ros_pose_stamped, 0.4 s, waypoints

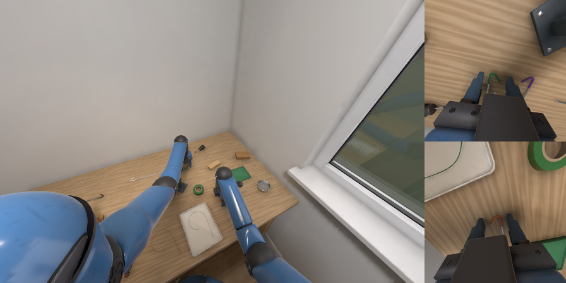R 507 91 796, 0 -1 -100, 82 57 -1, 50. L 657 382 800, 0 -1 -100, -69 73 0, 50. Base. Head 17 40. Camera 112 26 1552, 73 23 -64, 30 -96 0
right_pose: {position: {x: 0.5065, y: 0.0907, z: 0.7962}, orientation: {x: 0.462, y: 0.887, z: -0.004, w: 0.000}}
right_gripper: {position: 0.0498}
left_pose: {position: {x: 0.6569, y: 0.3822, z: 0.8002}, orientation: {x: 0.370, y: -0.929, z: 0.002, w: 0.003}}
left_gripper: {position: 0.0503}
base: {forward: 0.0000, left: 0.0000, turn_left: 0.000}
head: {pan: 0.300, tilt: 0.699}

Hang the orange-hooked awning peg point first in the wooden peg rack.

right_pose: {position: {x: 0.5065, y: 0.0907, z: 0.7897}, orientation: {x: 0.462, y: 0.887, z: -0.002, w: 0.001}}
left_pose: {position: {x: 0.6573, y: 0.3824, z: 0.7892}, orientation: {x: 0.370, y: -0.929, z: 0.003, w: 0.001}}
